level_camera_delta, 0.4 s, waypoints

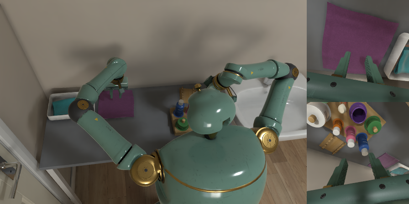R 266 775 655, -34 91 23, -56 0 -83, 48. L -142 920 753, -9 100 -1, -99 -9 -14, 34. Base. Camera 996, 5 79 62, 100 -6 0

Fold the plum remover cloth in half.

R500500500 L573530510499501501502 B500500500
